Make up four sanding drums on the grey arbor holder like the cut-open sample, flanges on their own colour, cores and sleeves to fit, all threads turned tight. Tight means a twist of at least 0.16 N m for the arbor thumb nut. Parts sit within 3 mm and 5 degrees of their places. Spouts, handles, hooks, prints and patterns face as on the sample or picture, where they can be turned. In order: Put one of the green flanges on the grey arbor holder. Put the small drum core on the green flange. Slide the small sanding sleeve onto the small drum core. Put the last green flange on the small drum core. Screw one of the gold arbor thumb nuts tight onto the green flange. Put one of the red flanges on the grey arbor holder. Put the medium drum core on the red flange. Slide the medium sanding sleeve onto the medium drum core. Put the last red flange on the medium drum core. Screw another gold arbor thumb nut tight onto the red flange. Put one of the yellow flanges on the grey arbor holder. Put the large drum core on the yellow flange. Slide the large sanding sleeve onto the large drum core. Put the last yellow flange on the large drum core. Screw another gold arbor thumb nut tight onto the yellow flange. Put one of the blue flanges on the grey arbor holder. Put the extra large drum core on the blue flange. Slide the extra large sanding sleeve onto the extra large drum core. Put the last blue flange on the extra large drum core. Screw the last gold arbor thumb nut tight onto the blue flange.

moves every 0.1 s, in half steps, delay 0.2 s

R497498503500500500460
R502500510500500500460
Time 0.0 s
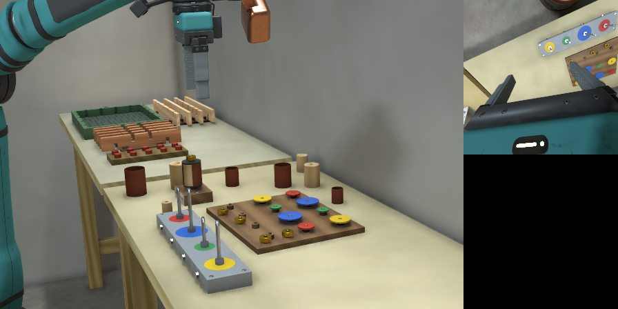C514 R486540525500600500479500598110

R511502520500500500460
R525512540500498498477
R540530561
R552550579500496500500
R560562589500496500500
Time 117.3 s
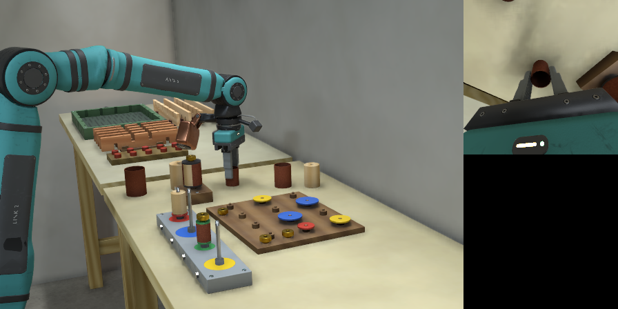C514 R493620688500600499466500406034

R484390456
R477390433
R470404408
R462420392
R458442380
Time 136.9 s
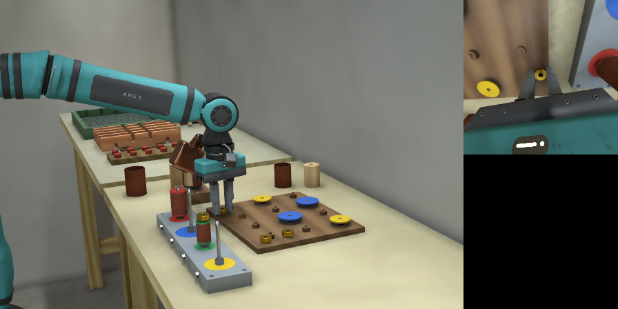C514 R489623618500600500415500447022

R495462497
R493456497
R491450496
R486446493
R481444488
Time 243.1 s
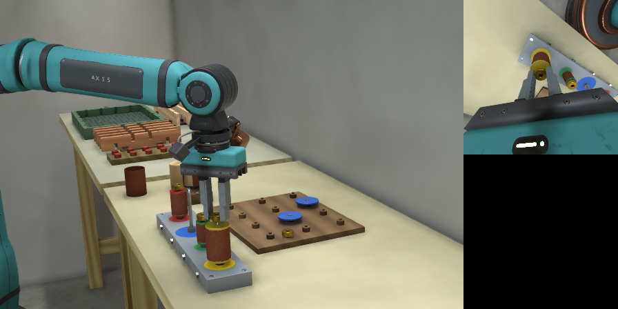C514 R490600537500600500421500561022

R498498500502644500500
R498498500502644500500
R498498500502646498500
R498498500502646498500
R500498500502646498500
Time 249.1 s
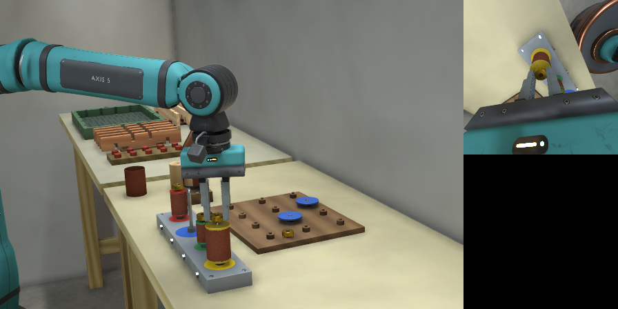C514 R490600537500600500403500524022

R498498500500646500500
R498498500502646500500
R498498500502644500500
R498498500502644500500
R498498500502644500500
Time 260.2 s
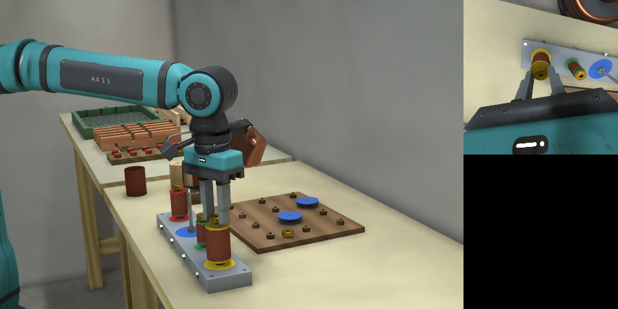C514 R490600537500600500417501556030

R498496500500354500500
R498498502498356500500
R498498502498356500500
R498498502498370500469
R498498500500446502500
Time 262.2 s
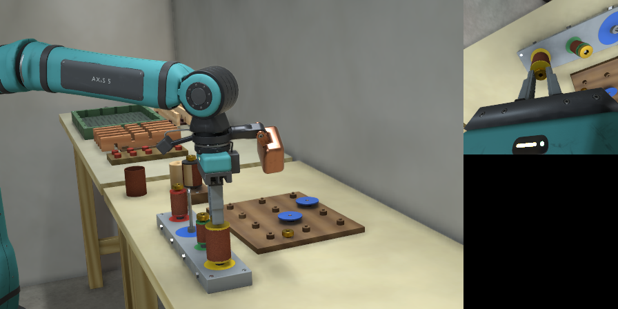C514 R490600537500600500503500600022

R498498500500646498500
R498498500500644498500
R498498500500644498500
R498498500500644498500
R498498500500646498500
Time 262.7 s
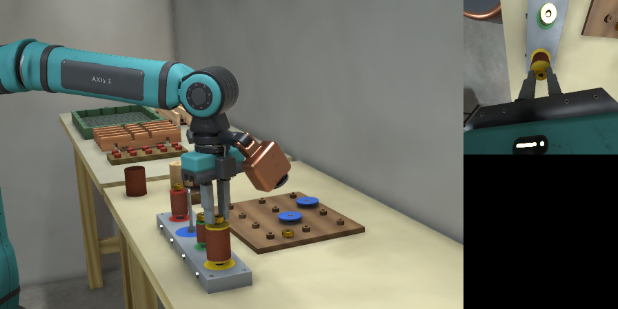C514 R490600537500600500588500548022

R498498500500646498500
R498498500500646498500
R498498498500646498500
R498498498500646498500
R498498498500646498500
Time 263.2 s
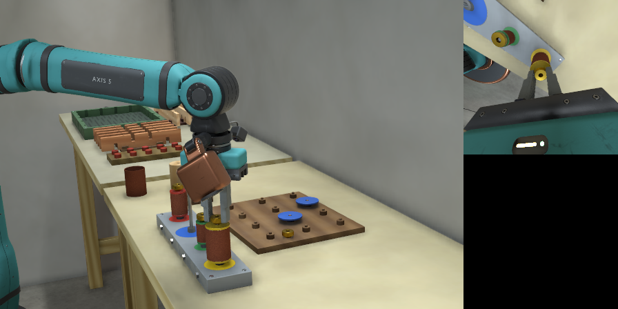C514 R490601538500600500585500448022

R498498500500644498500
R498498500500636498500
R498498500500598500500
R498498500500554500500
hold
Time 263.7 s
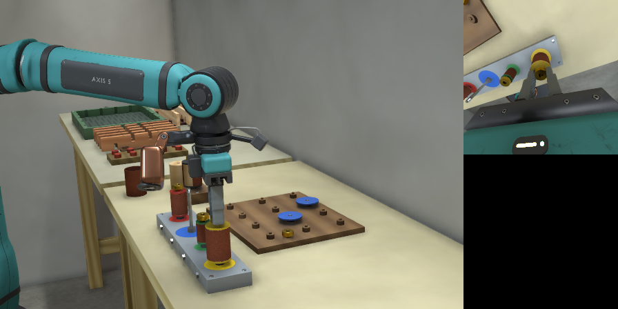C514 R490601537500600500501500400022

hold
hold
hold
R498498500500454500510
R498498500498408500508
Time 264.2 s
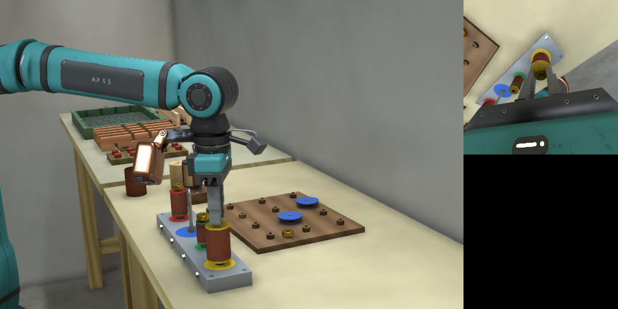C514 R490601537500600500486500401022

R498498500498370500500
R496496501500358498500
R496496501500356500500
R496496501500356498500
R498498502498354498500
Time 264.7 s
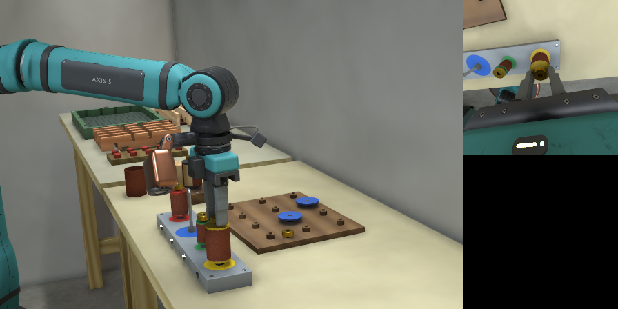C514 R490601537500600500562500422030

R498498502500354498500
R498498502500354500500
R498498500500356500500
R498498500500356500500
R496498501500354498500
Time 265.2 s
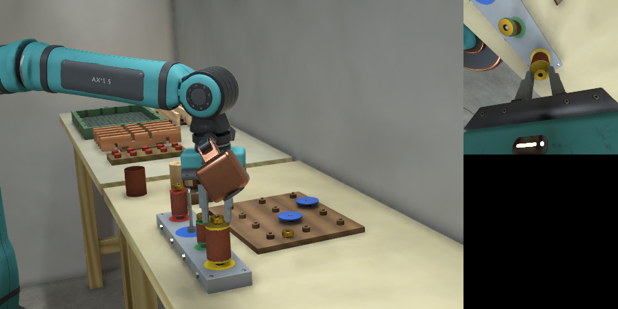C514 R490601537500600500599500514030

R496496501500354498500
R496496501500354498500
R498496500500356498500
R498498502500356500500
R498498502500354500500
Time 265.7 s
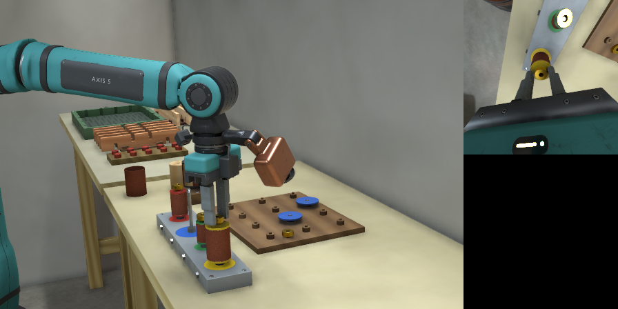C514 R490601537500600500537500593030

R498498502500354500500
R498498500500354500500
R498498500500354500500
R498498500500356500500
R498498500500356500500
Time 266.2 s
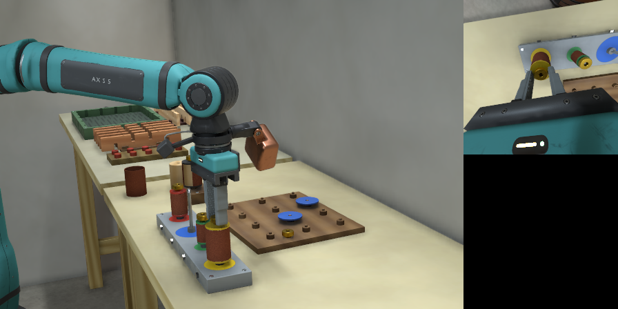C514 R490601537500600500438500579030

R496496501500356500500
R496496501500354500500
R498496500500354500500
R498498502500354500500
R498498502498354500500
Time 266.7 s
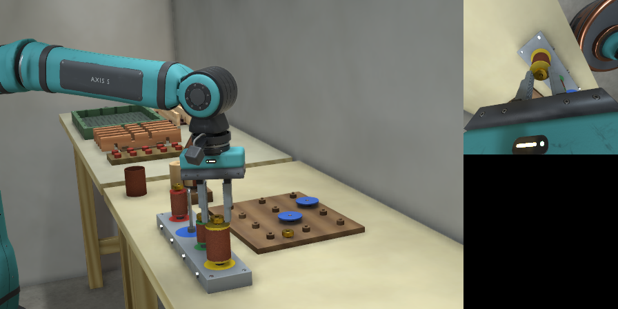C514 R490600537501600500401501486030

R498498502498370500470
R498498500498448500500
R498498500500538500500
R498498500500606500500
R498498500500636500500
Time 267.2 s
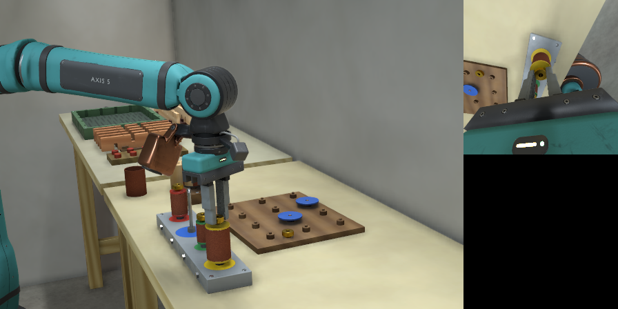C514 R490601537501600500428501431022

R498498500500644500500
R498498500500644500500
R498498500502644500500
R498498500502646500500
R498498500502646500500
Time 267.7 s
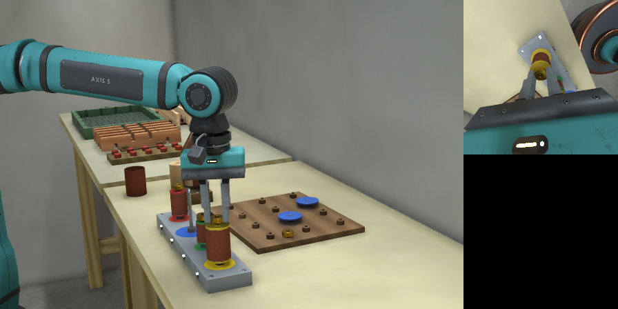C514 R490601537500600500403501523022

R498498500502646500500
R498498500502646500500
R498498500502646500500
R498498500502644498500
R498498500502644498500
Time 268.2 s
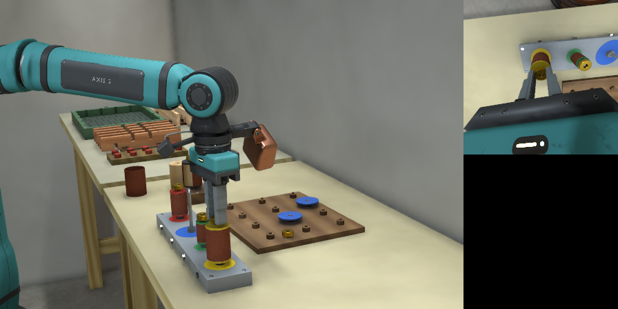C514 R490601537500600500472500596022

R498498500502646498500
R498498500502646498500
R498498500500646498500
R498498500500644498500
R498498500500646498500
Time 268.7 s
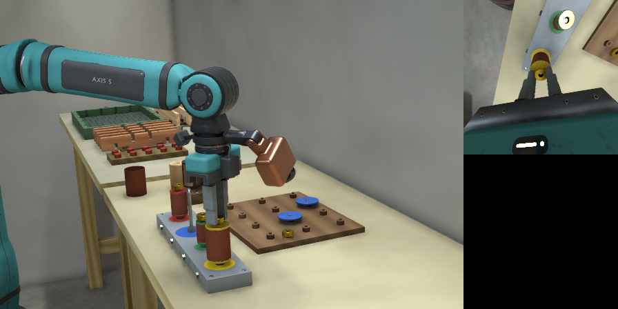C514 R490601537499600500569500573022

R498498500500646498500
R498498500500646498500
R498498500500644498500
R498498500500644498500
R498498500500646498500
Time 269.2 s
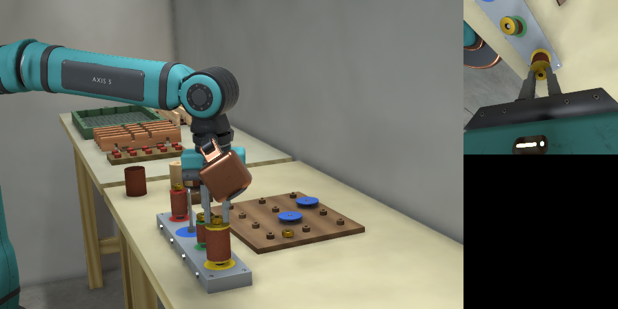C514 R490601537500600500597500477022

R498498500500646498500
R498498500500646498500
R498498500500644500500
R498498500500638500500
R498498500500598500500
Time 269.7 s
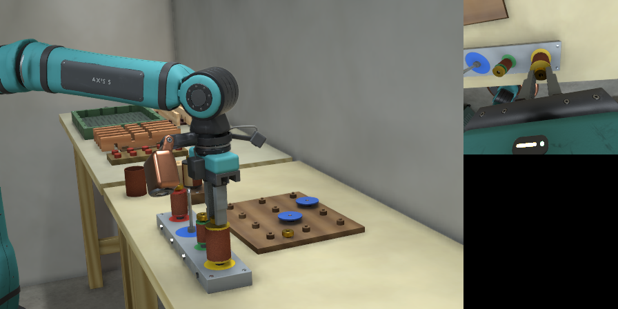C514 R490601537500600501529500404022

R498498500500554500500
hold
hold
hold
hold
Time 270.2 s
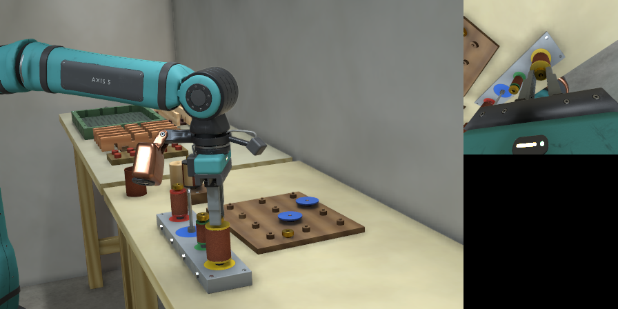C514 R490601537500600500486501401022

R498498500498454500510
R498498500498408500509
R498498500498372500500
R498498500500360500500
R496496501500358500500
R496498501500356498500
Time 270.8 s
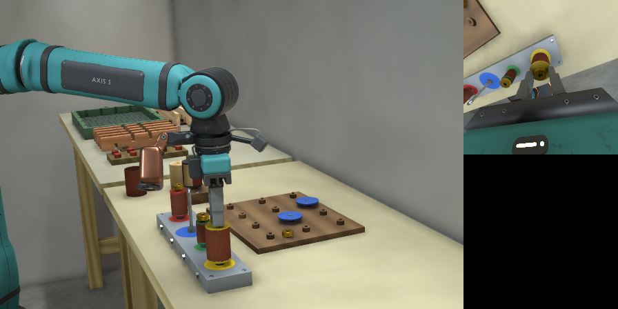C514 R490601537500600500535500406031

R497498503500356498500
R498498502500356498500
R498496502498356500500
R498496500498356500500
R498496500500356498500
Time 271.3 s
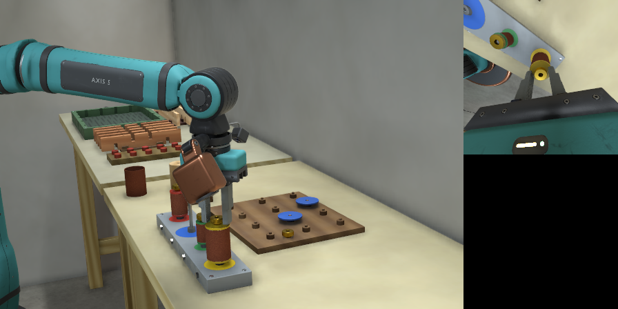C514 R490601537500600500598500482031

R498498500500356498500
R496498501500356498500
R496498501500356500500
R497498503500356500500
R498498502500356500500
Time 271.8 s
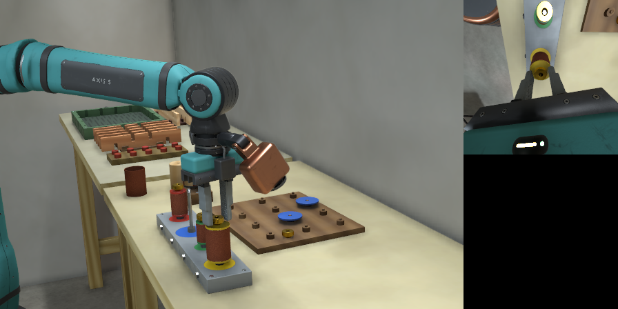C514 R490601537500600500566500575031

R498498502500356500500
R498496500500356500500
R498496500500356500500
R498496500500356500500
R498498500500356500500
